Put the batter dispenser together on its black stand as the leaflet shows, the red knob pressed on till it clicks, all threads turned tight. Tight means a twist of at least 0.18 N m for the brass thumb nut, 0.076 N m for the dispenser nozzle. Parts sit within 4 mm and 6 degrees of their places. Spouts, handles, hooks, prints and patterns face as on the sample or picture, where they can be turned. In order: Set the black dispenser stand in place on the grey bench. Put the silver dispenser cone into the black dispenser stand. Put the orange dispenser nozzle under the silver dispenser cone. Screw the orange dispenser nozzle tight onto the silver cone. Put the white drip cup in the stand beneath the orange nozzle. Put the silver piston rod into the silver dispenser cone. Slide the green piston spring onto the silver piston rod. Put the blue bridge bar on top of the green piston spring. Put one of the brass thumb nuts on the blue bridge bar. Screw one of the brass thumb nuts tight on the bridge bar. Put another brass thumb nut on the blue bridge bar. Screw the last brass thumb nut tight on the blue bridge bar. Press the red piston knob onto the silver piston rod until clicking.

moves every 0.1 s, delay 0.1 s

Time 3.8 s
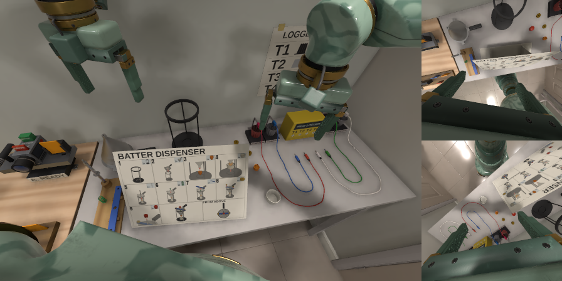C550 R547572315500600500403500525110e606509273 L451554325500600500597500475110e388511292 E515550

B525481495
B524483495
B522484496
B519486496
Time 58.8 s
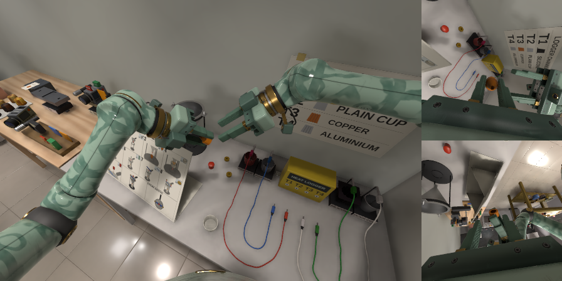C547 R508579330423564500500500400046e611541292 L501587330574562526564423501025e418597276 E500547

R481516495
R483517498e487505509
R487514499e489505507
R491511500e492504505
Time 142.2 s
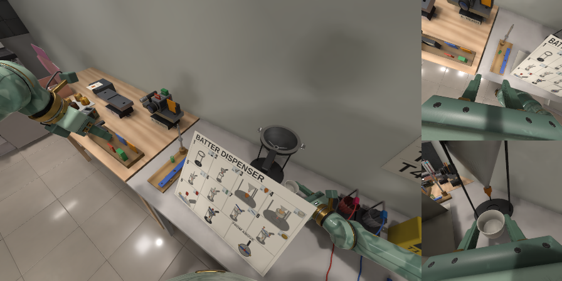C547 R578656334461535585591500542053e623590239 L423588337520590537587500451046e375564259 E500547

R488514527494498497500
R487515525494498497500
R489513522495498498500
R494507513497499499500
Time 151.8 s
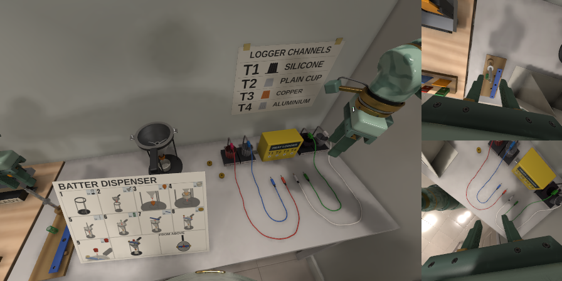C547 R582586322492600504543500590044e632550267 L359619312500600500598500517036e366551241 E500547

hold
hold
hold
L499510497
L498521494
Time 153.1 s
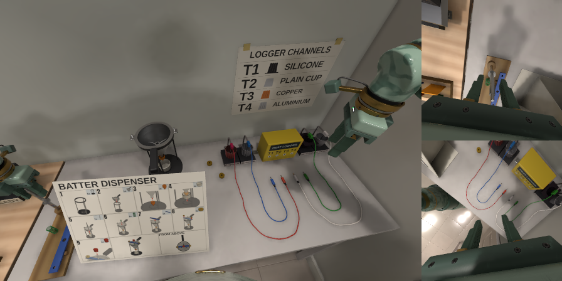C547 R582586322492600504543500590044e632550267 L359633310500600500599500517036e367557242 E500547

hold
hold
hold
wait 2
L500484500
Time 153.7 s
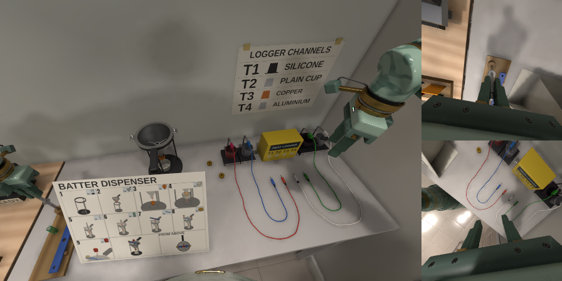C547 R582586322492600504543500590044e632550267 L359633310500600500599500517009e367557241 E500547

L501467501
L503460502500501500500
L508461505500503500500
L519464512500506500500
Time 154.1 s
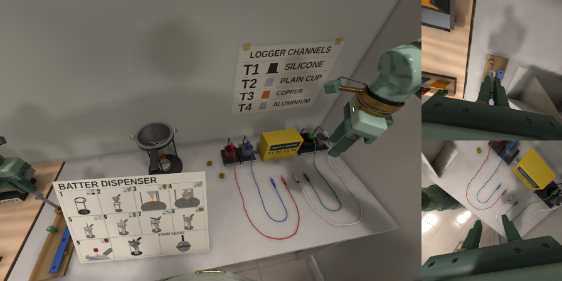C547 R582586322492600504543500590044e632550267 L360620311500600500599500516010e366550240 E500547

L530466518500509500500
L539467523500512499500
L544469525500513499500
L547469527500514500500
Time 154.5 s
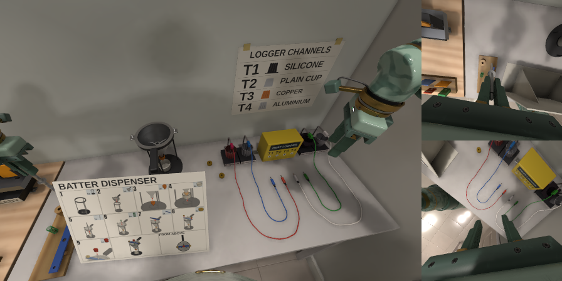C547 R582586322492600504543500590044e632550267 L374605319500600500600500501010e368555249 E500547

L547469527500514500500
L547468527500515500500
L546469527500514500500
L547469527500514500500
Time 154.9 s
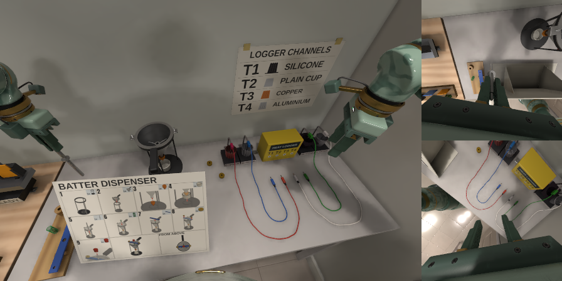C547 R582586322492600504543500590044e632550267 L394591331500600500598500480010e376556267 E500547

L547469526500514499500
L547469526501514499500e524475538
L547469526501514500500e526467536
L547468526500514500500e530468533
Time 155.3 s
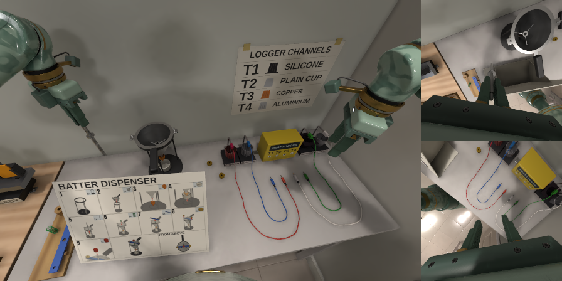C547 R582586322492600504543500590044e632550267 L414578343500600500592500460010e387546284 E500547

L546469526500514499500e536472533
L546472526501515499500e538474529
L544476525501515500500e541476526
L540482522501514500500
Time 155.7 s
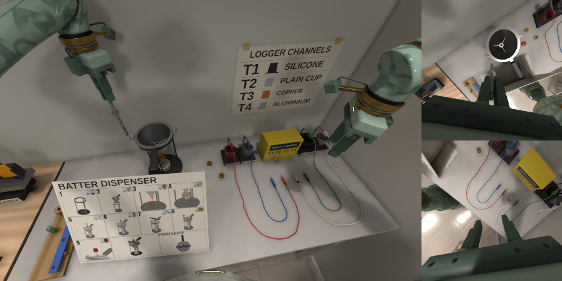C547 R582586322492600504543500590044e632550267 L434565355500600500581500441010e404534297 E500547

L535492519501514499500
L522514512501512499500
L510535506501510499500
L502542502500507499500
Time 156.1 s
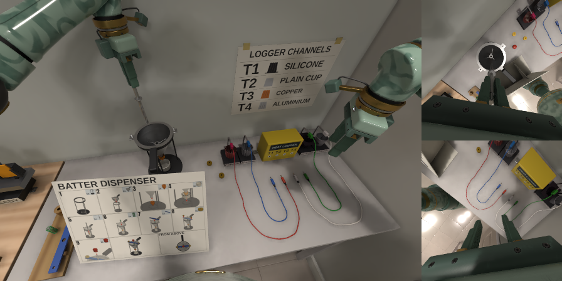C547 R582586322492600504543500590044e632550267 L446566362500600500568500427010e413537302 E500547

L499540499500504500500
L499536499
L500532499
L500519499
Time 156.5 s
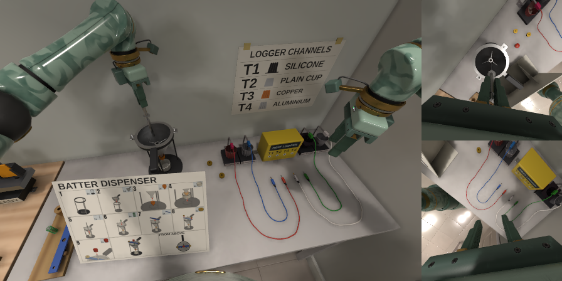C547 R582586322492600504543500590044e632550267 L447583362500600500564500423010e413548301 E500547

hold
hold
hold
hold
hold
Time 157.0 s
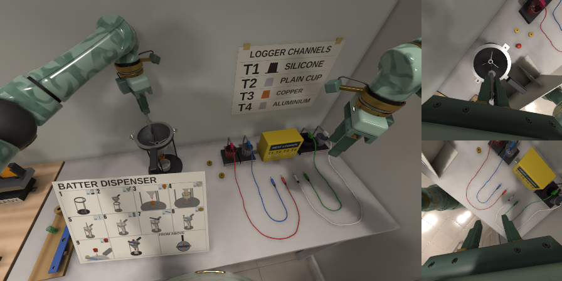C547 R582586322492600504543500590044e632550267 L447586362500600500564500423010e413549301 E500547

L500501500
L500502501e503506499
L500503501e504507500
L500504502e502504499
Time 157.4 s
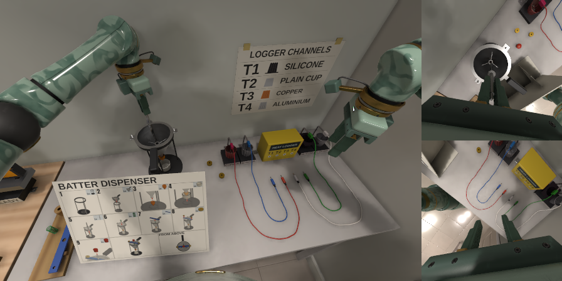C547 R582586322492600504543500590044e632550267 L447588363500600500564500423010e414551301 E500547

L500505502
L500504501
L500504501
L500503501
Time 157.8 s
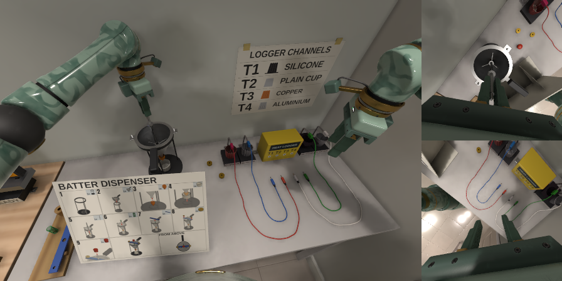C547 R582586322492600504543500590044e632550267 L447590364500600500564500423010e415552301 E500547

L500504501
L500504500
L500504499
L500504499
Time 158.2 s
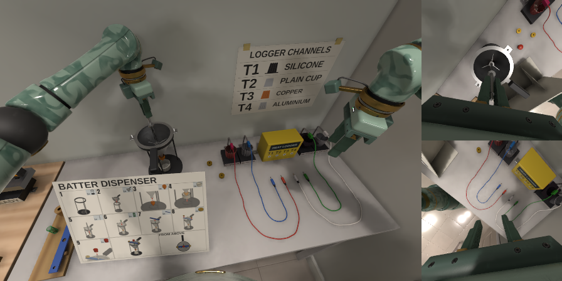C547 R582586322492600504543500590044e632550267 L447592364500600500564500423010e415553301 E500547

L500504499
hold
hold
hold
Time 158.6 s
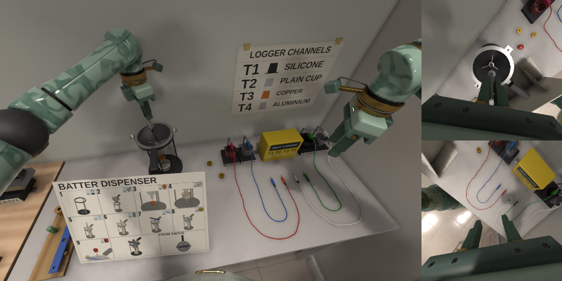C547 R582586322492600504543500590044e632550267 L447593364500600500564500423010e415554301 E500547

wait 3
L499498499
hold
L500499500
hold
L500501499
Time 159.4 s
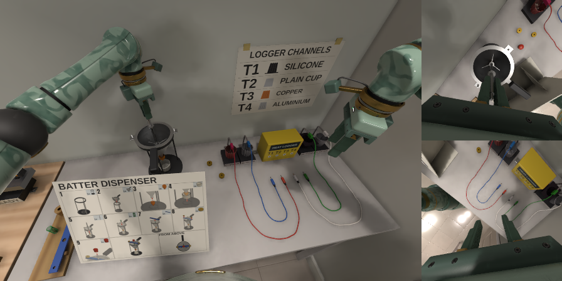C547 R582586322492600504543500590044e632550267 L447593364500600500564500423010e415554301 E500547

L500507499
L499515499
L499523499
L500528499
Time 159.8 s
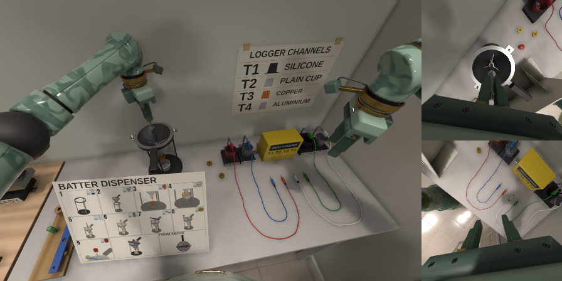C547 R582586322492600504543500590044e632550267 L447598364500600500564500423010e415558300 E500547

L500528499
L500526499
L500518499
L500510499
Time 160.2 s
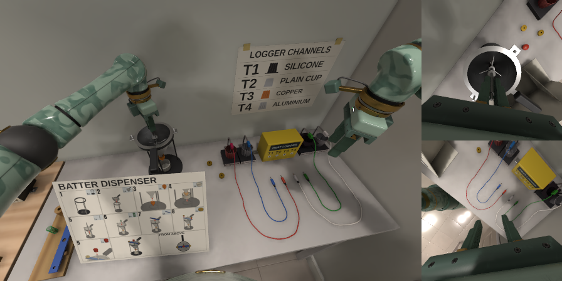C547 R582586322492600504543500590044e632550267 L446610364499600500564500423010e416563299 E500547

L500506500
L500506500501500499525
hold
L500501499500500500500
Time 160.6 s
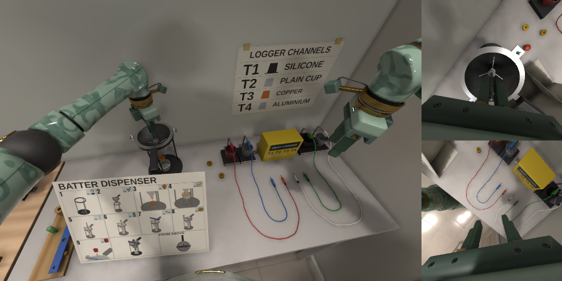C547 R582586322492600504543500590044e632550267 L447613364500600501564500423034e416565298 E500547

hold
hold
hold
hold
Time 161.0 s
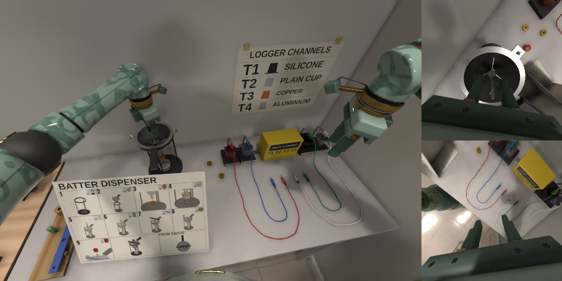C547 R582586322492600504543500590044e632550267 L447613364500600500564500423035e416565298 E500547

hold
hold
hold
hold
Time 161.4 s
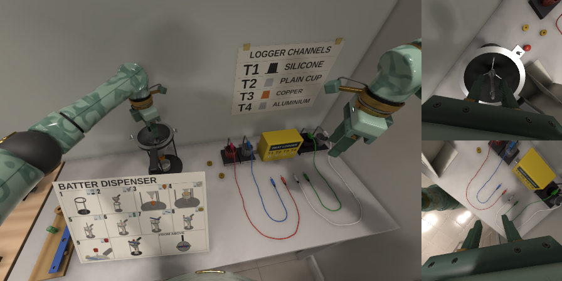C547 R582586322492600504543500590044e632550267 L447613364500600500564500423035e416565298 E500547

hold
hold
L499497499
L498484499500499500500
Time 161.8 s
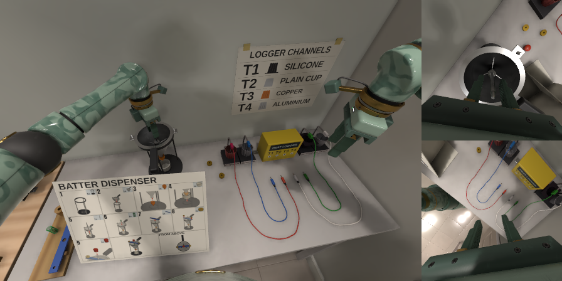C547 R582586322492600504543500590044e632550267 L447613364500600500564500423035e416565298 E500547

L496472497500498500500
L485473488500493500500
L473482478500487500500
L461490469499481500500
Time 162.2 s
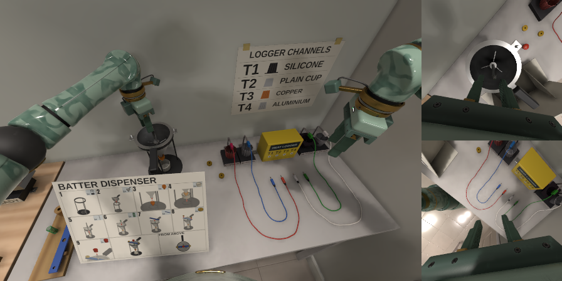C547 R582586322492600504543500590044e632550267 L440603359500600501571501430035e406560296 E500547

L454495463499478500500
L452498461499477500500
L452498460499477500500
L453498461499477500500
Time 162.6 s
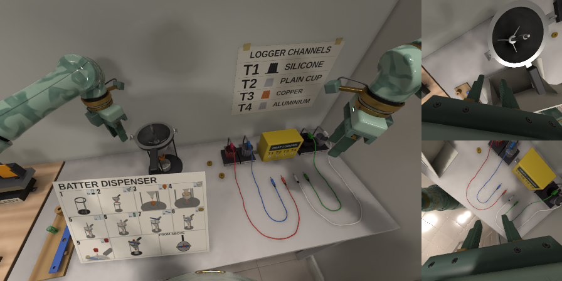C547 R582586322492600504543500590044e632550267 L421601343500600501590501457035e386557280 E500547

L451498461499476500500
L452498461499477500500
L452499461499477500500
L452498461499476500500
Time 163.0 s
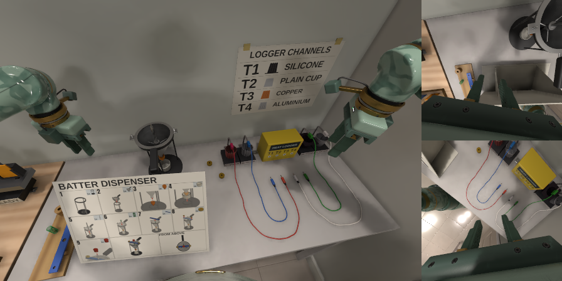C547 R582586322492600504543500590044e632550267 L401601326500600501600500491035e371551259 E500547

L452498461499477500500
L453499461499477500500
L455500463499477500500
L459505467499477500500
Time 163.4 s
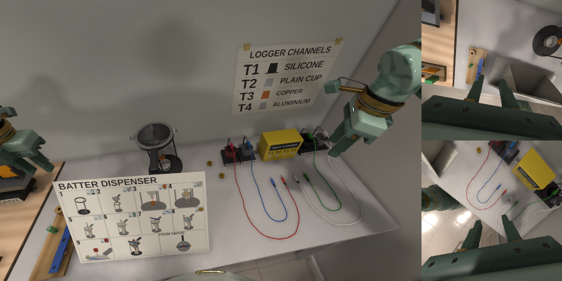C547 R582586322492600504543500590044e632550267 L380601309500600501596500527035e365541238 E500547

L463512471499477500500
L469519475500478500500
L475526479500478500500
L481535484500477500500
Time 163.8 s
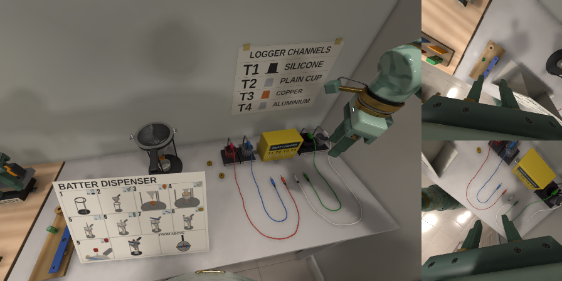C547 R582586322492600504543500590044e632550267 L367609297501600500582499558035e364535228 E500547

L487543489500477501500
L493551494499477501500
L498556497500477500500
L500559499500477500500
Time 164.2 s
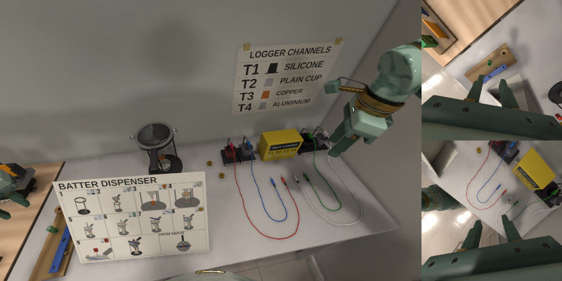C547 R582586322492600504543500590044e632550267 L363630294500600500557500582035e364540232 E500547

L501559500500478500500
L502552500500484500500
L502542500501491500500
L501524499501496500500
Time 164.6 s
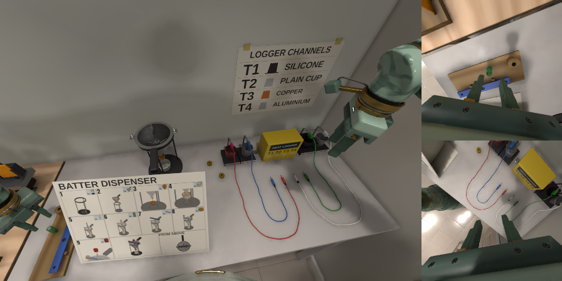C547 R582586322492600504543500590044e632550267 L363653294501600500535500594035e366551240 E500547

L500507500
L501500500
hold
hold
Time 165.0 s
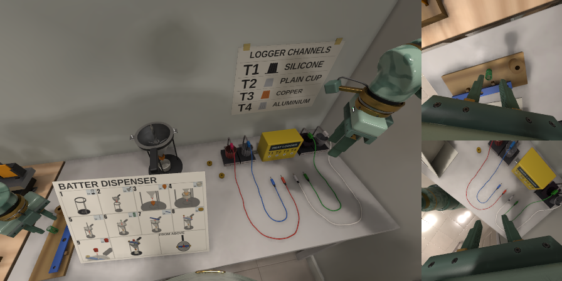C547 R582586322492600504543500590044e632550267 L363655294500600500535500594035e366552240 E500547

hold
hold
hold
L500500501
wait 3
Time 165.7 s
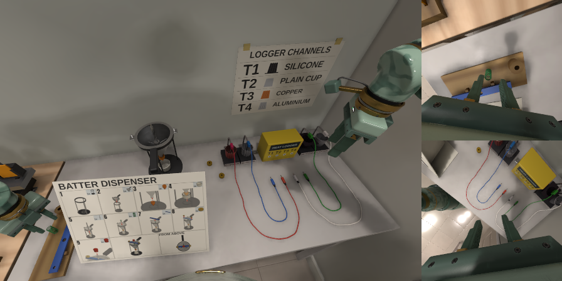C547 R582586322492600504543500590044e632550267 L363655294500600500535500594035e366552240 E500547

L498506496
L496512492
L497516494
L499516498
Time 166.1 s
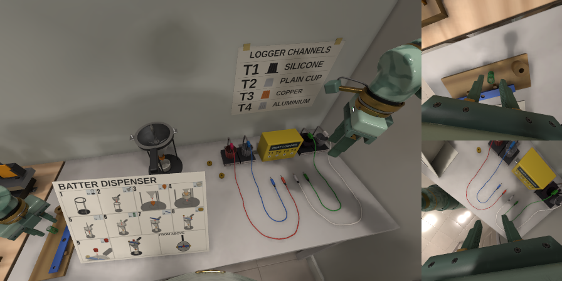C547 R582586322492600504543500590044e632550267 L362659293500600500535499594035e367554241 E500547

L500513499
L500508499
L501504500
L500501500
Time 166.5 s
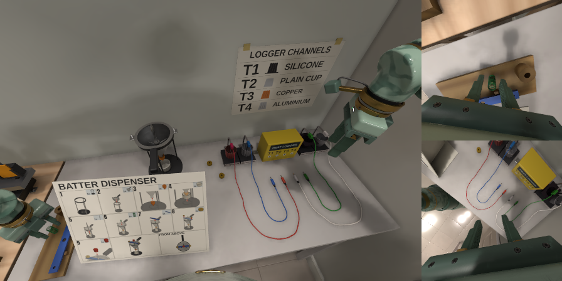C547 R582586322492600504543500590044e632550267 L362664292500600500535500594035e368557242 E500547

hold
L500499500500499500480
hold
hold
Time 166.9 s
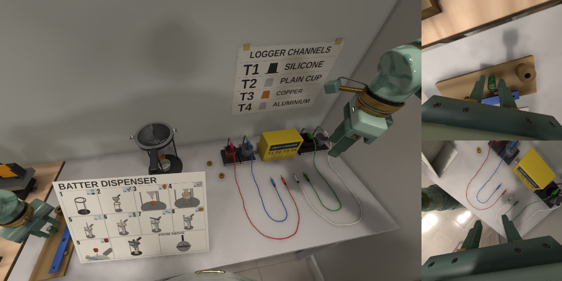C547 R582586322492600504543500590044e632550267 L362664292500600500534500594017e368557242 E500547

hold
hold
L500500499500500500497
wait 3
L499483500500501500500
L499466500500502500500
L500454501500506500500
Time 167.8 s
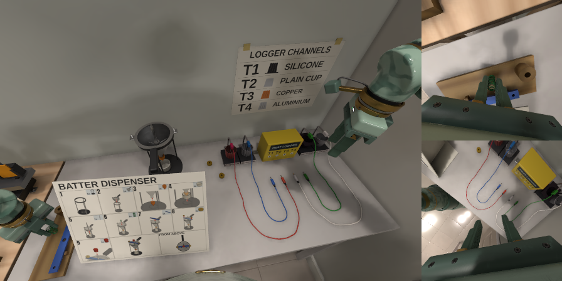C547 R582586322492600504543500590044e632550267 L361659292500600500535500594017e366552240 E500547

L500449501500512500500
L500443501500518500500
L500440501500522500500
L501439502500523500500
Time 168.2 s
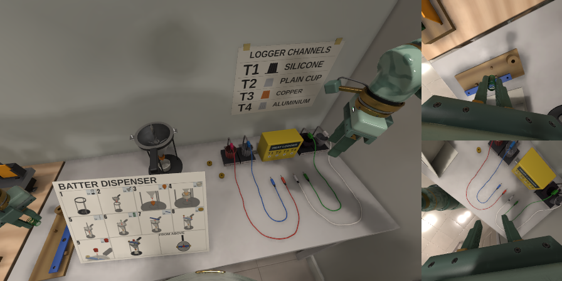C547 R582586322492600504543500590044e632550267 L362636292500600501553500585017e364539232 E500547

L504442503500523500500
L510449508499523500500e500492490
L515456513499523499500
L522463519500524499500
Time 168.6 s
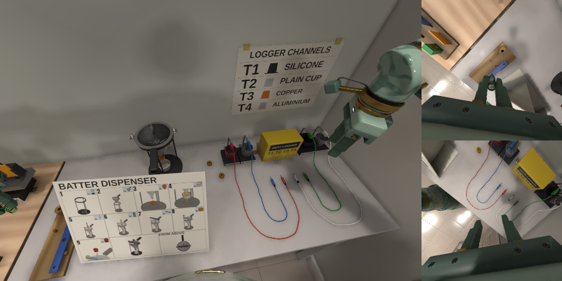C547 R582586322492600504543500590044e632550267 L364613295500600500578500562017e364534227 E500547

L528470523500524500500
L534476528500523500500
L539482531500523499500
L543488535500523499500
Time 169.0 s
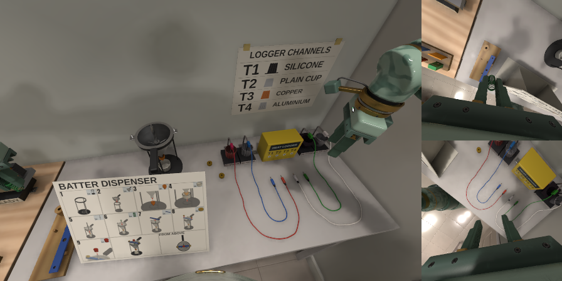C547 R582586322492600504543500590044e632550267 L377601306500600500595500531017e365540237 E500547

L546491538500523500500
L547492538500522500500
L548492538500522500500
L548492538500523500500
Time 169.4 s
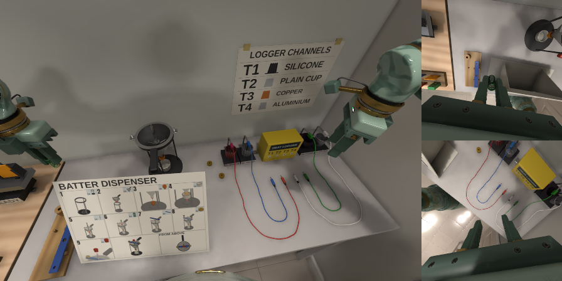C547 R582586322492600504543500590044e632550267 L397596322500600500600500497017e371551259 E500547

L548492538501523499500
L548492538501523499500
L547492538501522500500
L546492538501522500500
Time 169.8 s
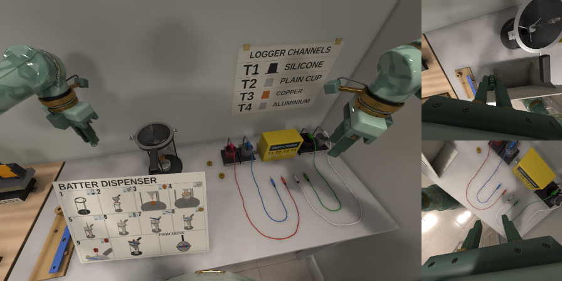C547 R582586322492600504543500590044e632550267 L417593339500600500593500463017e385554280 E500547

L547493538500523500500
L548493538500523499500
L545495536501521499500
L536502528502517500500e544506522
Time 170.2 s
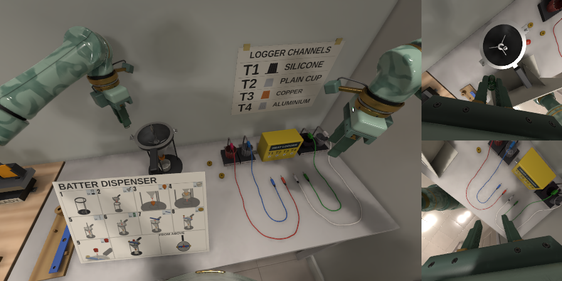C547 R582586322492600504543500590044e632550267 L438589356500600499575499434017e407553297 E500547

L524510519501512500500
L511509509501506499500
L502504503
hold
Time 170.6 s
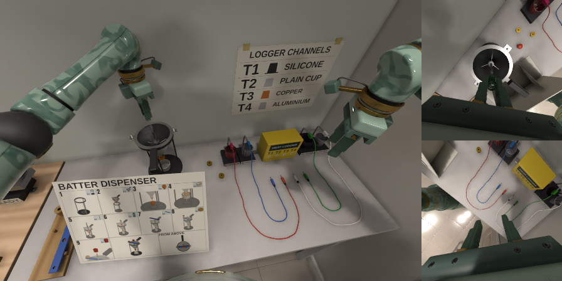C547 R582586322492600504543500590044e632550267 L447592364500600500564500423017e416556301 E500547

hold
hold
hold
L499504499
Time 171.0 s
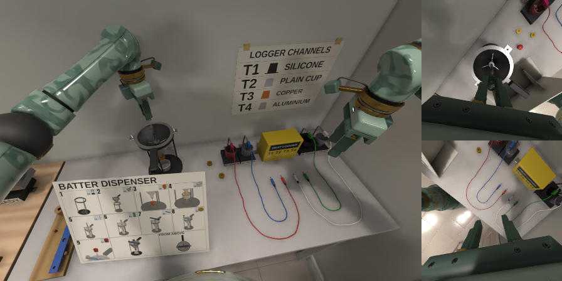C547 R582586322492600504543500590044e632550267 L446592364500600500564500423017e416556301 E500547

L499508498
L500510498
L500511499
L500510499
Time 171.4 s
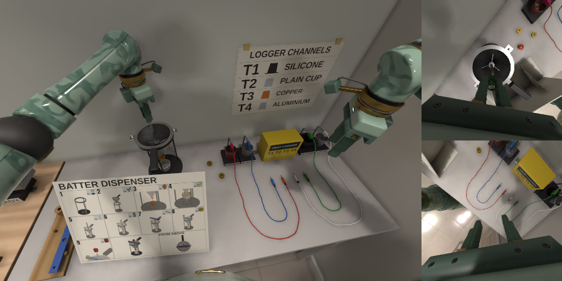C547 R582586322492600504543500590044e632550267 L446595363500600500564500423017e415559300 E500547

L500510499
L500510500
L500509500
L500506499
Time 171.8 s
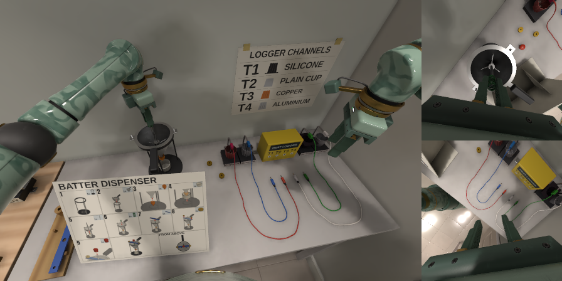C547 R582586322492600504543500590044e632550267 L446600364500600500564500423017e416561300 E500547

L500505499
hold
hold
L500501500499500501500
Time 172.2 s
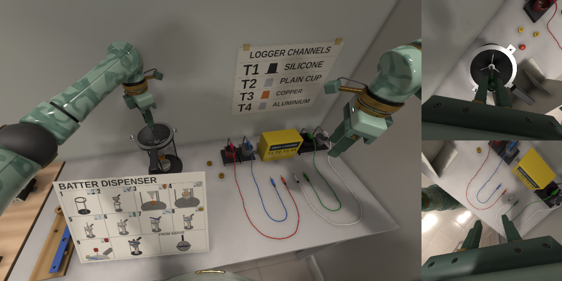C547 R582586322492600504543500590044e632550267 L446600364500600500564500423017e416561300 E500547

L500498500498500502500
L501497500496500505500
L501497499495500506500
L501498499497500504500
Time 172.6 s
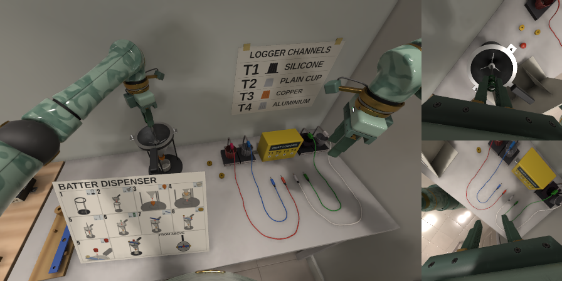C547 R582586322492600504543500590044e632550267 L447599363496600496564500423017e420558302 E500547

L500499499499500502500
hold
hold
hold
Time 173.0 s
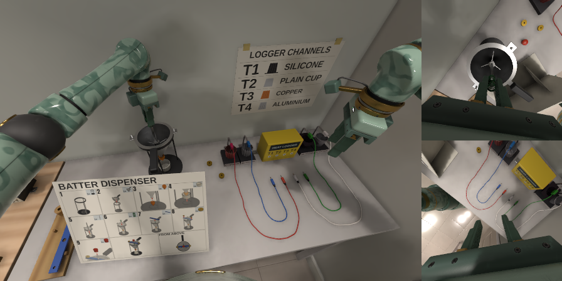C547 R582586322492600504543500590044e632550267 L447599363493600494564500424017e420558302 E500547

L501500500
L501502501
L501504501
L500504500
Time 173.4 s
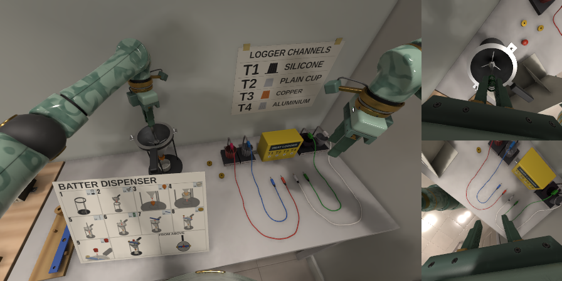C547 R582586322492600504543500590044e632550267 L447600364493600494564500424017e421558302 E500547

L500504499
L500504499
hold
hold
